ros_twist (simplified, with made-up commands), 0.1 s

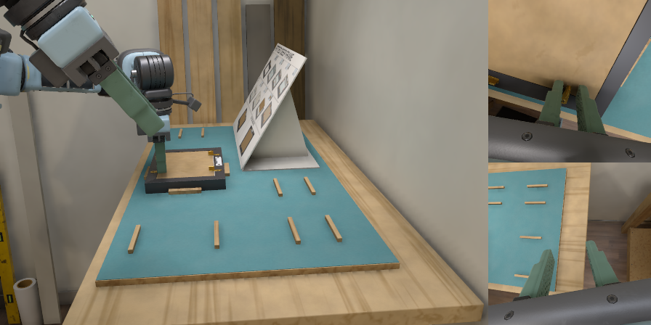R 508 -269 278, 54 20 -82, 27 -96 -5, 42. L 456 188 54, -1 1 -100, 13 -99 -1, 19. Base. Camera 582 -717 384, 6 94 -34, 100 -7 -2

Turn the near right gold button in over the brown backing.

right_twist: {linear: {x: 0.000, y: 0.000, z: 0.000}, angular: {x: 0.00, y: 0.00, z: 0.00}}
right_gripper: {position: 0.042}
left_twist: {linear: {x: 0.000, y: 0.000, z: 0.000}, angular: {x: 0.00, y: 0.00, z: 0.00}}
left_gripper: {position: 0.019}
cmd_vel: {linear: {x: 0.000, y: 0.000}, angular: {z: 0.00}}
